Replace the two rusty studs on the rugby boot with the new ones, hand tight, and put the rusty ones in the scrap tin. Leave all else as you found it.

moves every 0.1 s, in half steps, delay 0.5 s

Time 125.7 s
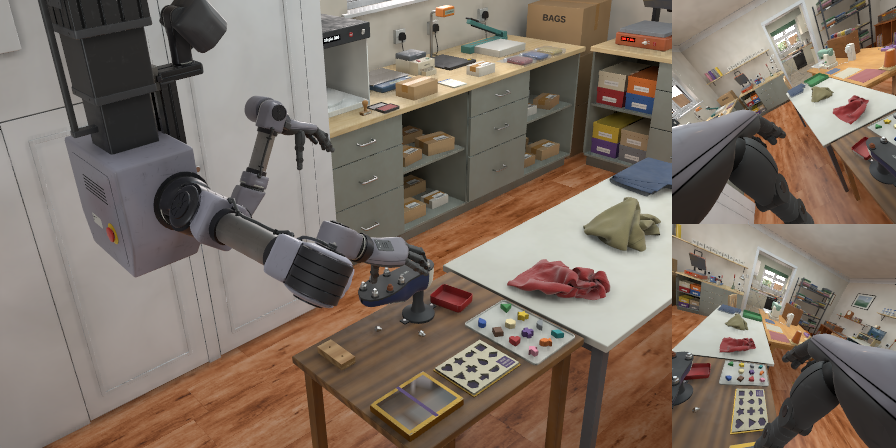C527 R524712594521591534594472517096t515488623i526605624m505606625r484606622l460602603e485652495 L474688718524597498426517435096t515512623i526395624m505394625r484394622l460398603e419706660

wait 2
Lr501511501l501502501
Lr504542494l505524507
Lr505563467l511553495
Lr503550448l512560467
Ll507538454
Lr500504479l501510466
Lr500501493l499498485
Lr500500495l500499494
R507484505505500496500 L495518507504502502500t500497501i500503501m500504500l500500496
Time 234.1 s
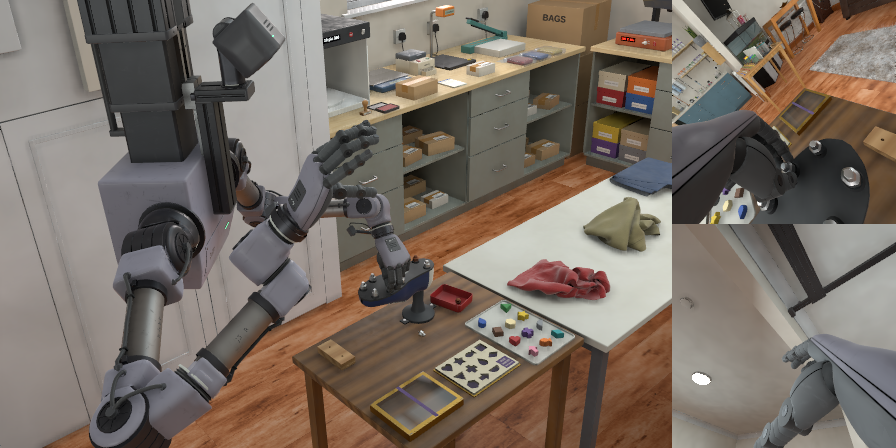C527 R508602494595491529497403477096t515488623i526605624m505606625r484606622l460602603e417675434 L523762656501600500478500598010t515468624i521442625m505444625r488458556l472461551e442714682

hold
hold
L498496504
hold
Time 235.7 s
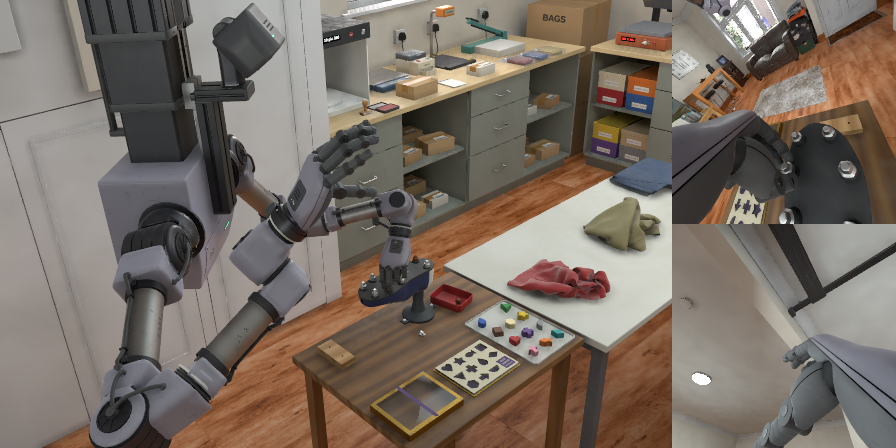C527 R508602494595491529498403477096t515488623i526605624m505606625r484606622l460602603e417675434 L522762656500600500533500594014t515470624i522440625m505442625r488458556l472461551e455717672

L499500498500384500500t500499500m500496500r500500506l500501505
L500500497499380498500r500501505l500501504
L501500494497378497500r500501505l500501504
L502498493499380496500m500501500
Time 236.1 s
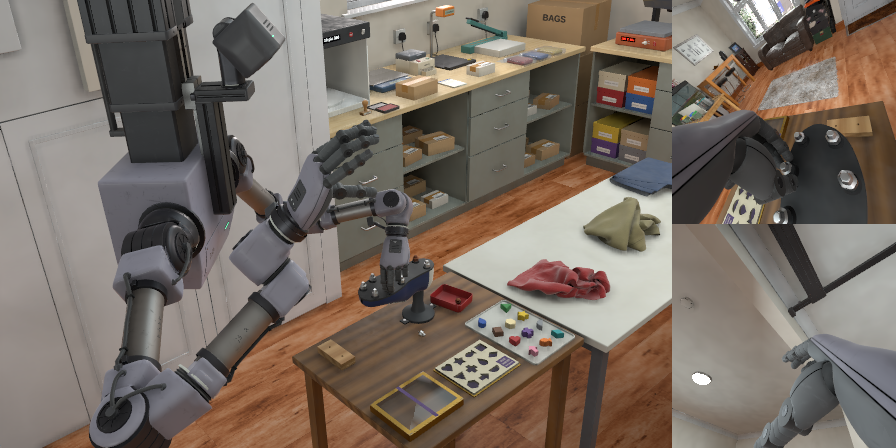C527 R508602494595491530498403477096t515488623i526605624m505606625r484606622l460602603e418675434 L522762656500600501499499600023t515474624i522435625m505435625r488459559l473461553e448716678

L503496495499380496500
L503498495499378496500
L503498497500376497500
L502498499502376499500
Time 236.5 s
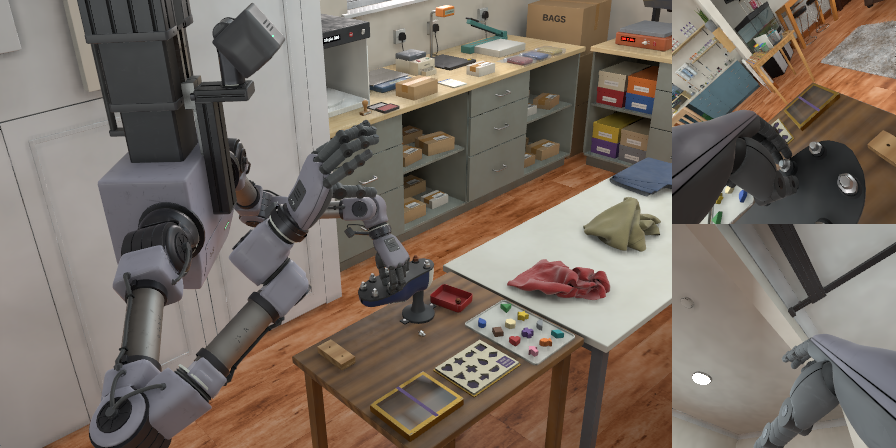C527 R507602494595491530498403477096t515488623i526605624m505606625r484606622l460602603e417675434 L522762656498600501432498573024t515473624i522434625m505433625r489460564l473463558e428712687

L502498499502378499500
L503498500502380499500
L503498500503376500500
L503498497503376500500
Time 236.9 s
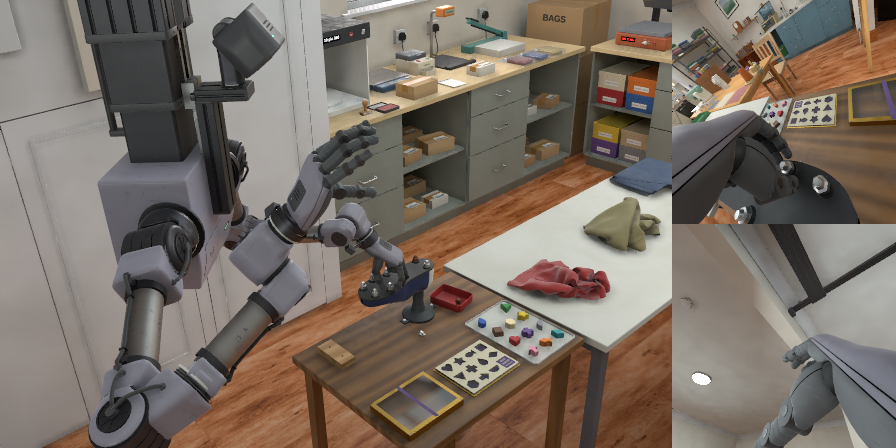C527 R507602494595491529498403477096t515488623i526605624m505606625r484606622l460602603e417675434 L522762656500600499401499485024t515473624i522434625m505434625r489460566l473463559e418727665

L503498497503382500500
L501498502503390500500
L501496502501408502500
L500498500501442502500
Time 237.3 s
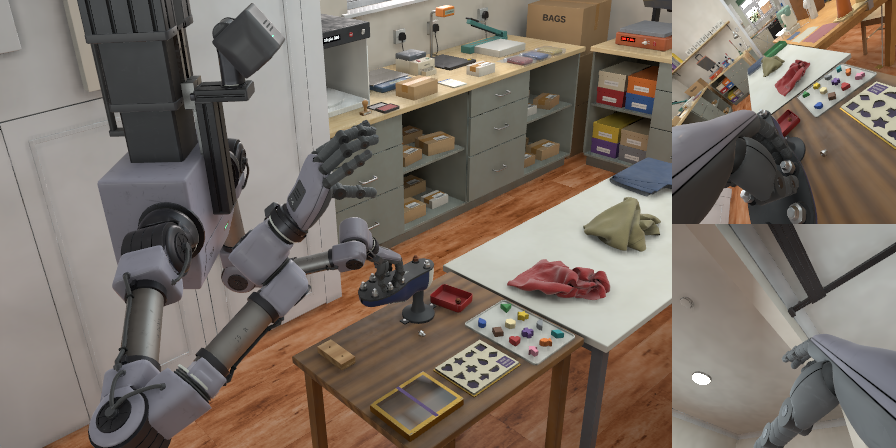C527 R507602494595491529498403477096t515488623i526605624m505606625r484606622l460602603e417675434 L522762656500600499439499421024t515473624i522434625m505434625r489460566l473463559e428735635

hold
L500500500
L500500500500500500500
Lt500498500i500502500m500501500
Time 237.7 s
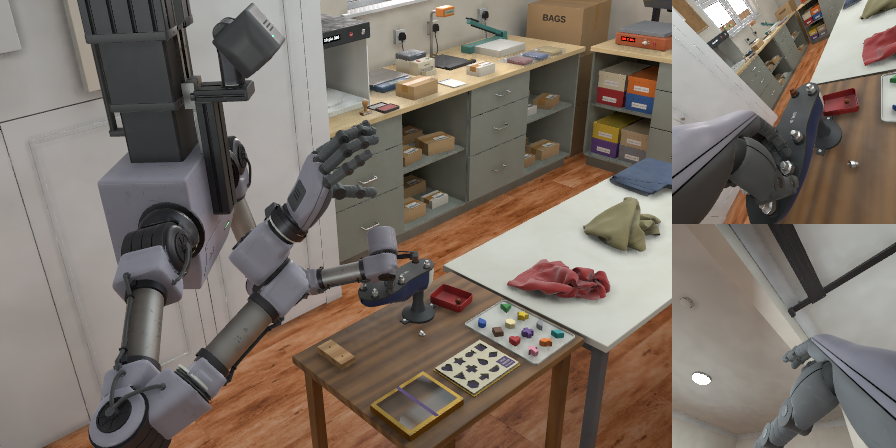C527 R508602494595491529497403477096t515488623i526605624m505606625r484606622l460602603e417675434 L523762656501600500510500401024t515473624i522434625m505434625r489460566l473463559e446733626

Lt500495500i499505500m500505500
Li499505500
Lt500496500i499506500m500505500
Lt500501500i499506500m500505500
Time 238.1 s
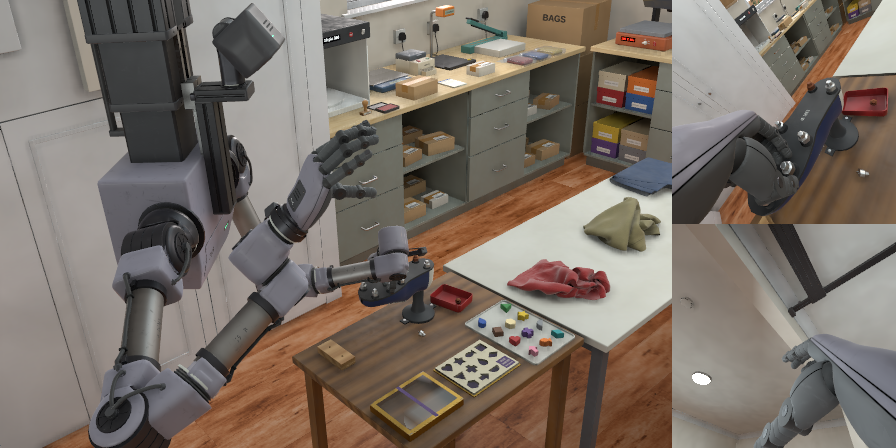C527 R508602494595491529498403477096t515488623i526605624m505606625r484606622l460602603e417675434 L523762656500600500520500402023t515472624i522434625m505434625r489460566l473463559e448732625

Lt500501500i500504500m500505500
Li500501499m500505500
Lt501494498i500504498m500501499
Lt501486496i499508497m500504497r500500498l500499498
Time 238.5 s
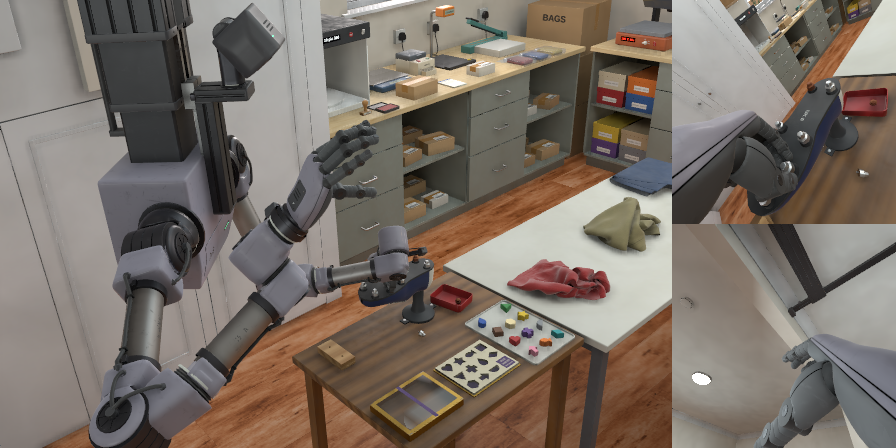C527 R507602494595491529498403477096t515488623i526605624m505606625r484606622l460602603e417675434 L523762656500600500520500402014t515469625i522440626m505439625r489460566l473463559e448732625

Lt502481494i499511497m500507496r500500497l500500497
L500498500500504500500t502484495m500507497
L500498500500530500500r500500497l500500498
L500500500500560500500r500500497l500500498
L499500498500586500500l500500498
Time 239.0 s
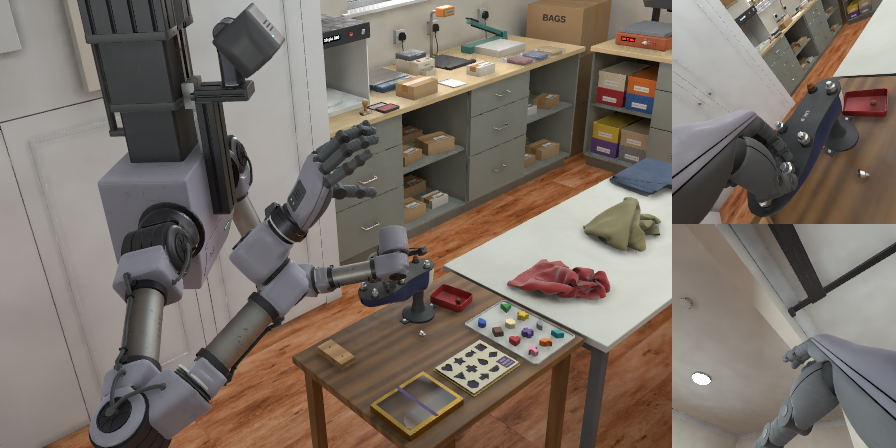C527 R507602494595491529498403477096t515488623i526605624m505606625r484606622l460602603e417675434 L523762656500600500520500402011t515468624i521441625m505442625r489460566l473462559e448732625

L500500497500602500500t502483495i499511496m500507497r500500497l500500498
L499500498500610500500t502481493i499512495m500508496l500499498
L499500498499612498500t502479492i499514494m500509495r500499497l500499498
L499500498499610498500l500499498
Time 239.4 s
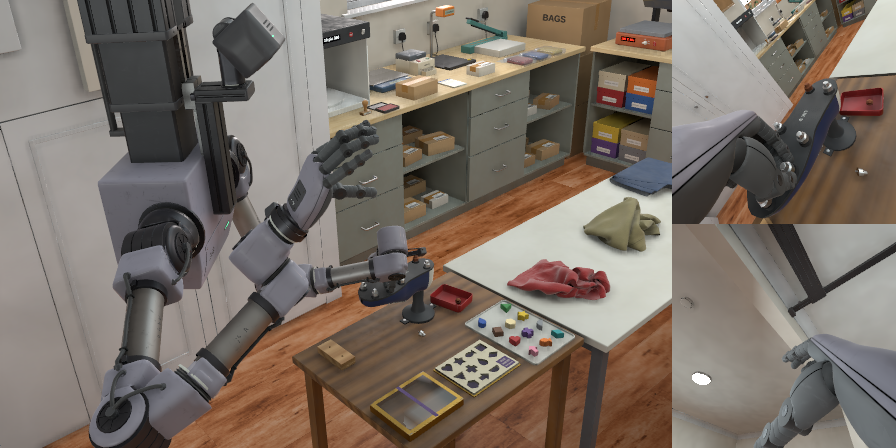C527 R508602494595491529498403477096t515488623i526605624m505606625r484606622l460602603e417675434 L523762656500600500506500400010t515467624i521442626m505442625r489460562l473462556e443733626

L499498498499608498500i499514495r500499498l500499498
L499498498500608500500m500509496r500499499
L497498500500610500500
L498498501497610500500
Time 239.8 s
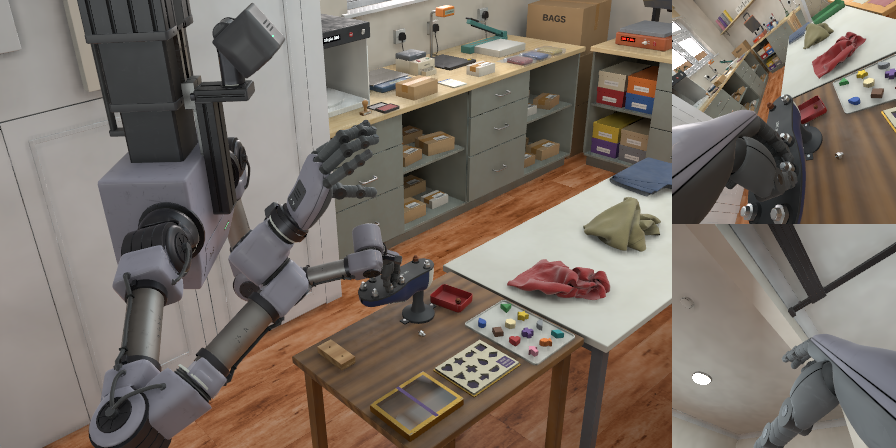C527 R508602494595491530498403477096t515488623i526605624m505606625r484606622l460602603e418675434 L523762656500600500431500428009t515467624i521442626m505443625r488459558l473462553e427735636

L498500501496610501500
L498500501498608501500
L498498501498610501500
L498500501498608501500
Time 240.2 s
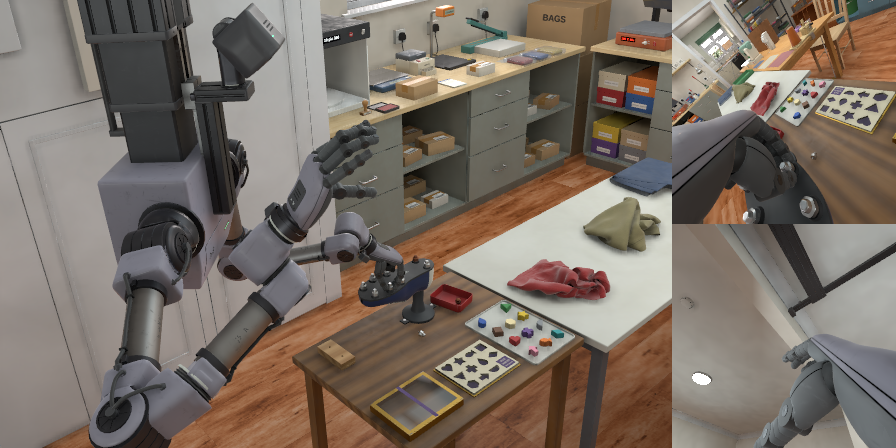C527 R507602494595491530498403477096t515488623i526605624m505606625r484606622l460602603e418675434 L523762656500600501401500488009t515466624i521442626m505442625r488458557l472461551e418728663

L498498501498608501500
L498498501498608501500
L498498501500608503500
L498498501500598503500
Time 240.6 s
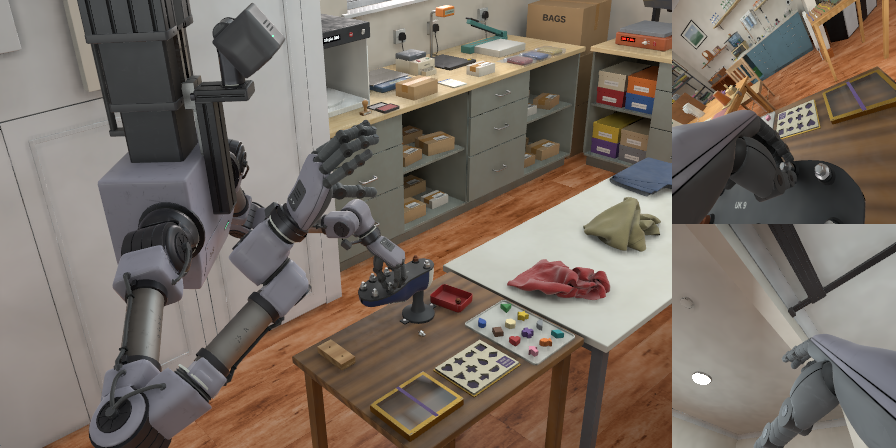C527 R508602494595491529498403477096t515488623i526605624m505606625r484606622l460602603e417675434 L522762656500600501428499570009t515466624i521442626m505442625r488458556l472461551e426713686

L500498500500582503500
L500498500501550502500
hold
L498498501
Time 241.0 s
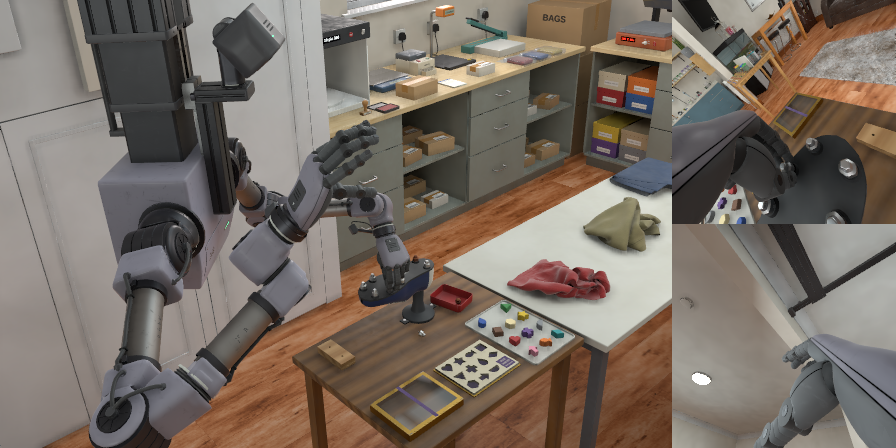C527 R508602494595491529497403477096t515488623i526605624m505606625r484606622l460602603e417675434 L522762656501600500498500600009t515467624i521442626m505442625r488458556l472461551e444715680

hold
Lt501484495i499510497m500506497r500499499l500499500
L500498500500498500500t500494499i500503499m500502499r500499500
L500498500500496500500t500501500i500499500m500499500r500501500l500501500
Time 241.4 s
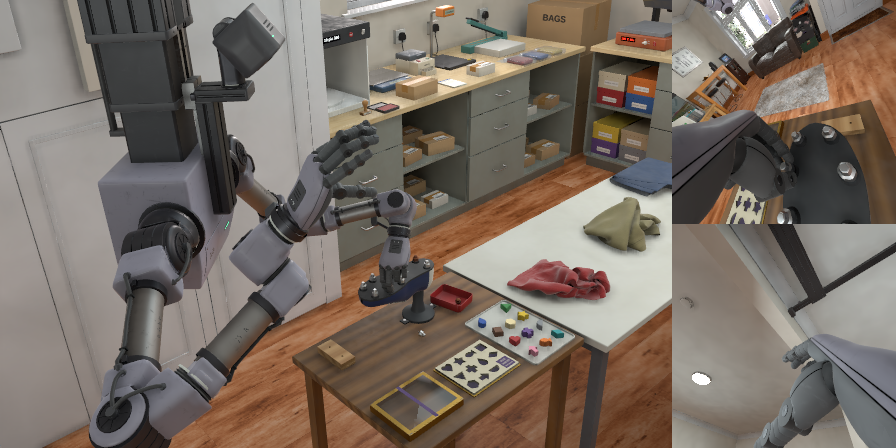C527 R508602494595491529498403477096t515488623i526605624m505606625r484606622l460602603e417675434 L522762656500600500536500593009t515467624i521442626m505443625r488458556l472461551e455717671

L501500502500494500500r500501501l500501500
L501500502500494500500i500499500m500499500
L500500500500494500500t500500499m500499500
L500500500502488499500t500503500i500497500m500497500
L500500500502462499500t500506500i501492499m500492500r500501502l500501502
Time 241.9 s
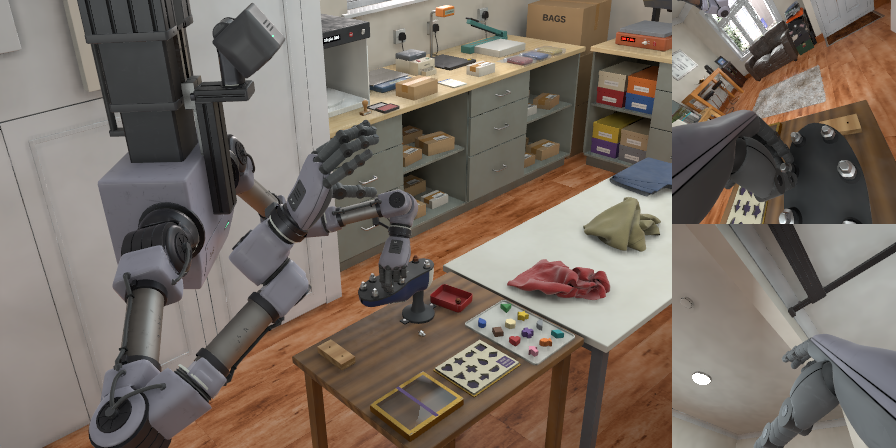C527 R507602494595491529498403477096t515488623i526605624m505606625r484606622l460602603e417675434 L522762656500600500535500594013t515469624i521441626m505442625r488458556l472461551e455717671

L500500500500430500500m500493500r500501505l500501505
L498500501500404500500t500502500i500496499m500496500r500502506l500500506
L498500501500386500500t500499500i500499500r500501506l500501505
L499500498499380498500t500498500r500500504l500501503
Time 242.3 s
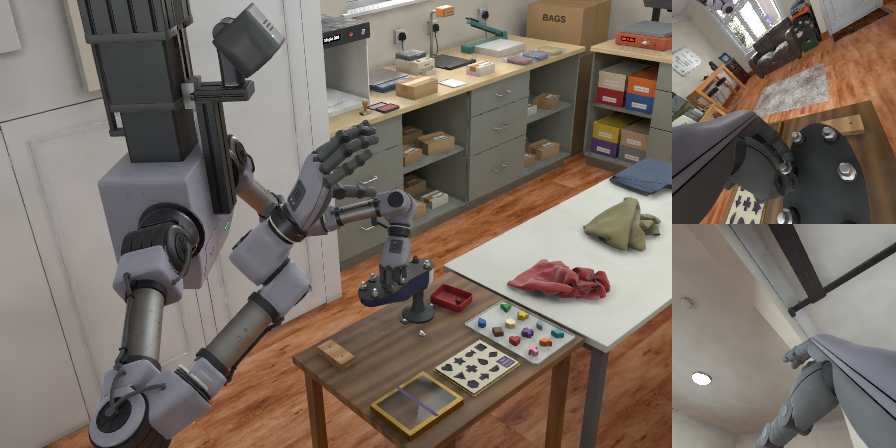C527 R508602494595491529498403477096t515488623i526605624m505606625r484606622l460602603e417675434 L522762656500600500527500596017t515471624i522439626m505439625r488458557l473461551e453717673

L500500497497378497500l500501502
L501500494497382497500r500500501
L502500496500380497500r500500501
L502500496500378497500
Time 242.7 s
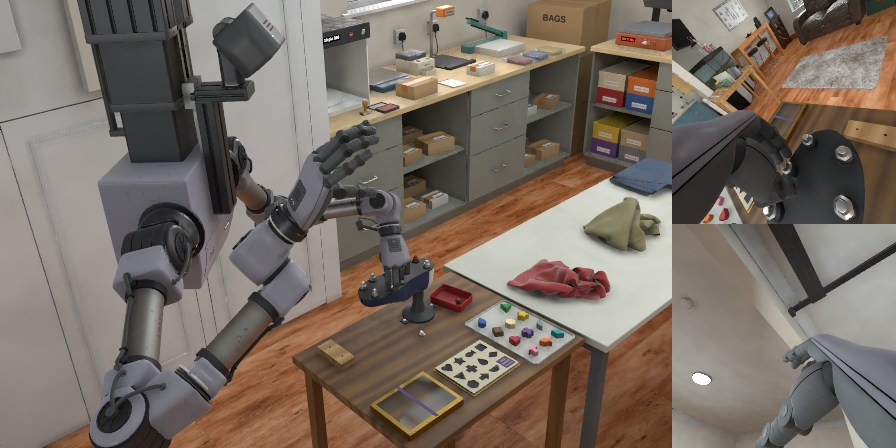C527 R508602494595491530498403477096t515488623i526605624m505606625r484606622l460602603e417675434 L522762656499600501458498591025t515474624i522433625m505434625r489460564l473462558e438713684

L503498497500378497500
L503498500502378499500
L503500500503378500500
L502500499503378500500
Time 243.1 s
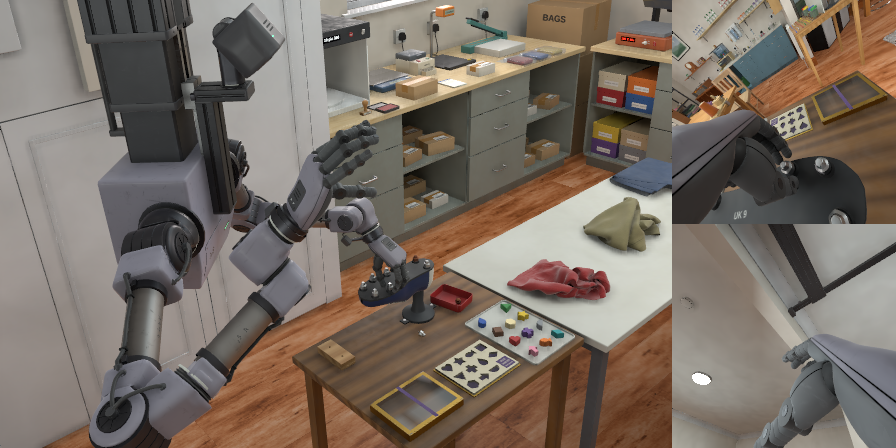C527 R507602494595491529498403477096t515488623i526605624m505606625r484606622l460602603e417675434 L522762656499600500404499528024t515473624i522433625m505434625r489460566l473463559e421718680

L502500499503376500500
L500500500501378502500
L501500502501380502500
L501498502503390503500
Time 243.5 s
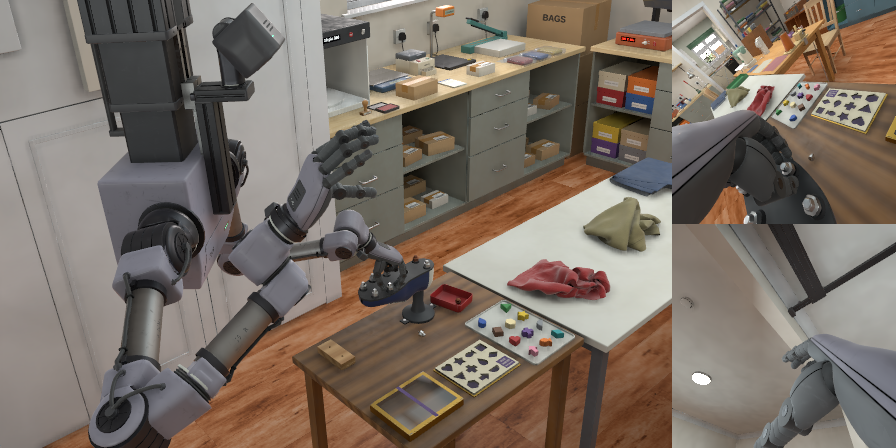C527 R507602494595491529498403477096t515488623i526605624m505606625r484606622l460602603e417675434 L523762656500600499411499455024t515473624i522433625m505434625r489460566l473463559e421733648

L502498499503406503500
L500498500501442502500
L500498500501478502500
L497500500501496502500
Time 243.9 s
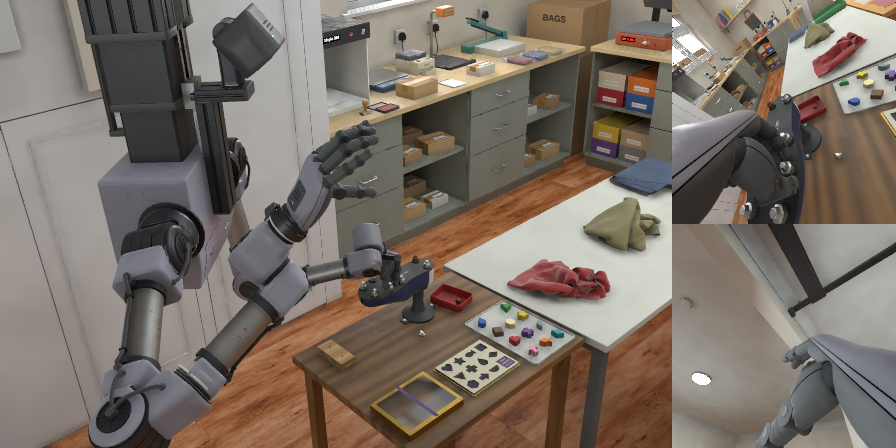C527 R507602494595491529497403477096t515488623i526605624m505606625r484606622l460602603e417675434 L523762656501600499486499401024t515473624i522433625m505434625r489460566l473463559e437735628

hold
Lt500499500i500501500m500501500
Lt500496500i500505500m500505500
hold
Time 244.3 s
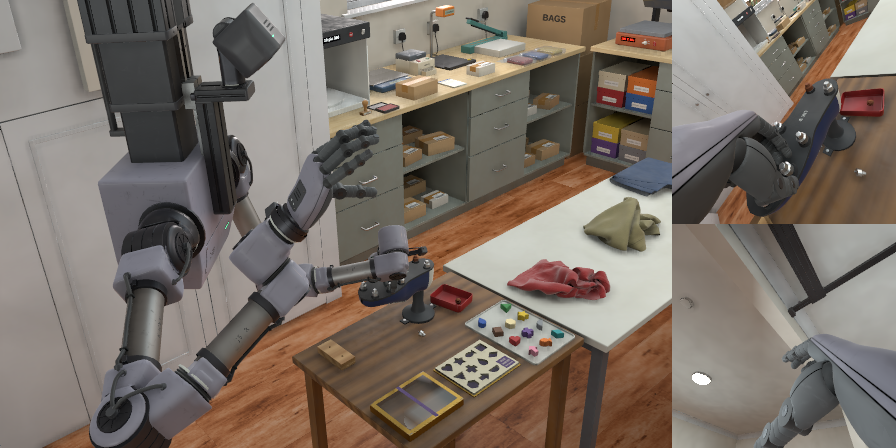C527 R508602494595491529498403477096t515488623i526605624m505606625r484606622l460602603e417675434 L523762656501600500520500402024t515473624i522433625m505434625r489460566l473463559e449732626

Lt500496500i500505500m500505500
Lt500497500i500505500m500505500
Lt500497500i500505500m500505500
Lt500501500i500503500m500500499
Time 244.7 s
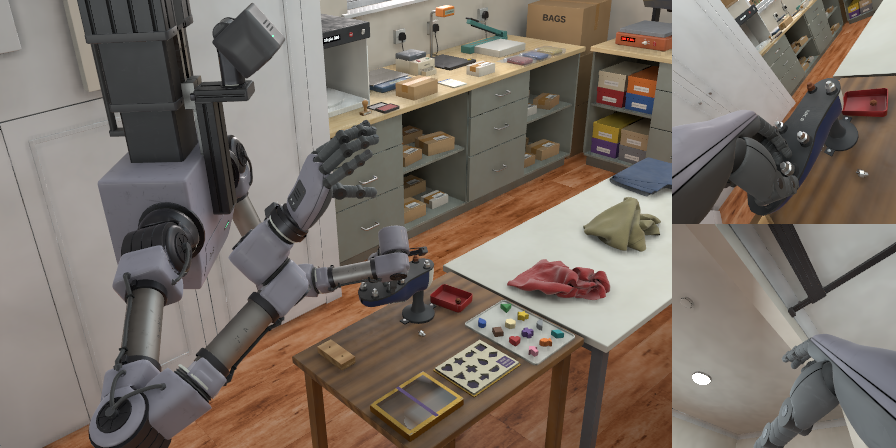C527 R507602494595491529498403477096t515488623i526605624m505606625r484606622l460602603e417675434 L523762656500600500520500402019t515471624i522436625m505437625r489460566l473463559e449732625

Lt501493498i500503498m500503498r500500499
Lt502484495i499507497m500507497r500500497l500500498
Lt502481494i499509497m500509497
L500500500500504500500i499509497r500500497l500500497
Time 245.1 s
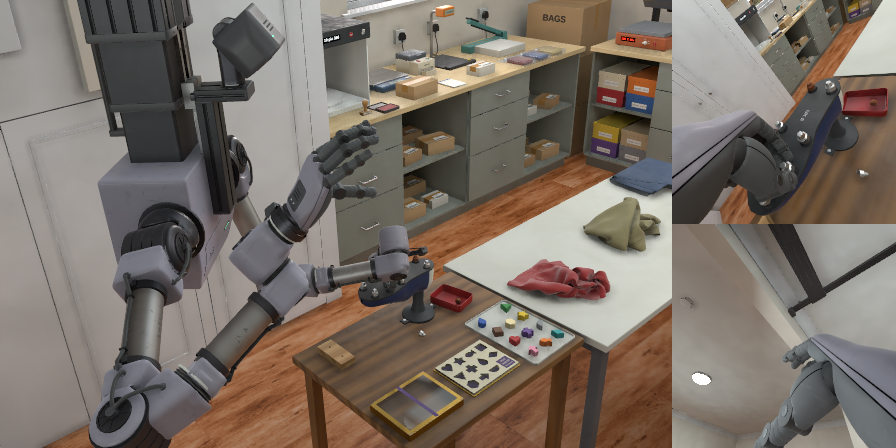C527 R507602494595491529498403477096t515488623i526605624m505606625r484606622l460602603e417675434 L523762656500600500520500402013t515469624i522440626m505440625r489460566l473463559e449732625

L500500500500530500500t502482494i499510497m500509496r500500497
L500500500500560500500l500500498
L500500500500586500500t502481493r500500497l500500498
L500500500500602500500t502479492i499511496m500510495l500500498
L499500498499608498500r500499497l500499498
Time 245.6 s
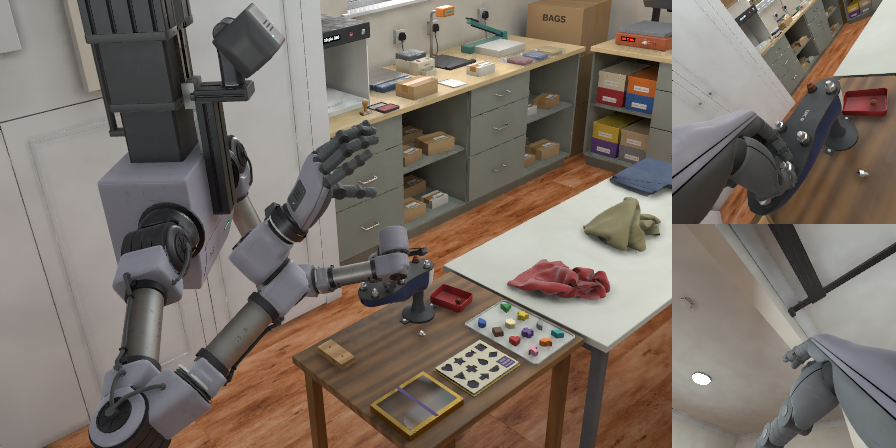C527 R508602494595491529498403477096t515488623i526605624m505606625r484606622l460602603e417675434 L523762656500600500517500401010t515466624i522441625m505442625r489460562l473463556e449732625

L500500500499610498500l500499498
L500500500499610498500r500499498l500499498
L500500500500610500500
L500500500500610500500
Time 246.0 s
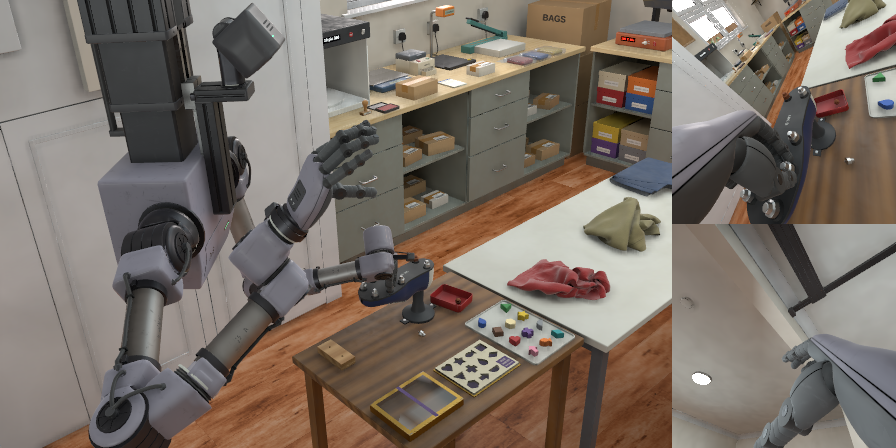C527 R507602494595491530498403477096t515488623i526605624m505606625r484606622l460602603e417675434 L523762656499600500455500410009t515466624i521441625m505442625r489460559l473463554e435735628

L499500498499608498500m500509496r500499499l500499499
L499500498497610500500
L498500501498612501500
L498500501498612501500
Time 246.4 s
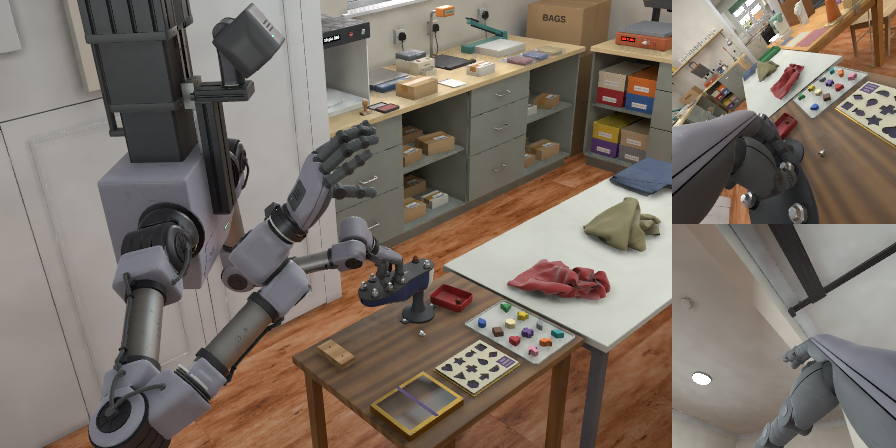C527 R507602494595491530498403477096t515488623i526605624m505606625r484606622l460602603e418675434 L523762655499600501405500469009t515466624i521441625m505442625r488458557l473462552e421733648

L498500501498608501500
L498500501497610503500
L500500500497610503500
L500500500498612501500
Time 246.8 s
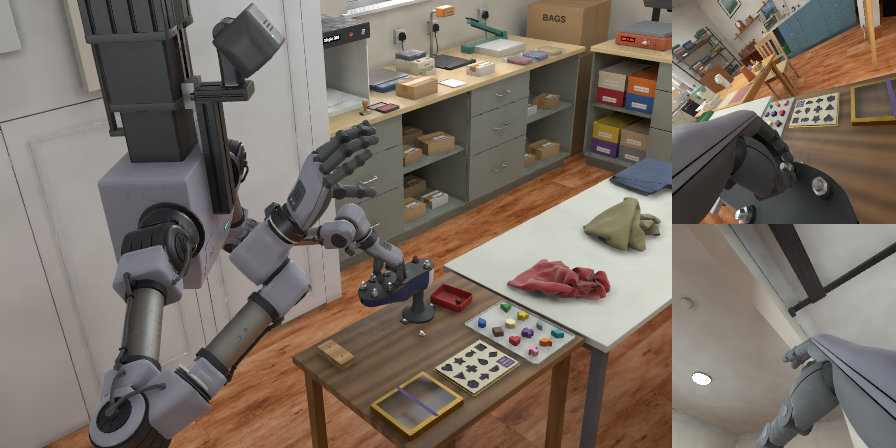C527 R508602494595491530498403477096t515488623i526605624m505606625r484606622l460602603e418675434 L522762656500600502411499545009t515466624i521441625m505442625r488458556l472461551e420719678

L500500500498608501500
L500500500498598501500
L500500500500582503500
L499500498501550502500
